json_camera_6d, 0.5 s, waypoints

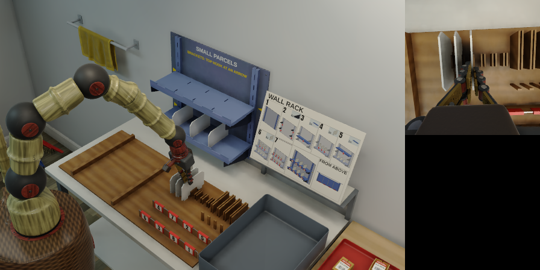R -57 187 1942, 16 66 73, 75 40 -53, 3. Camera 1425, 1 -80 -60
{"arm": {"position": [-0.057, 0.187, 1.942], "rotation": [0.645, -0.634, 0.426, 0.746, 0.404, -0.529], "gripper": 0.003}}

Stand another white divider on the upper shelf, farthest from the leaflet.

{"arm": {"position": [-0.061, 0.091, 1.878], "rotation": [0.645, -0.635, 0.425, 0.746, 0.404, -0.529], "gripper": 0.000}}
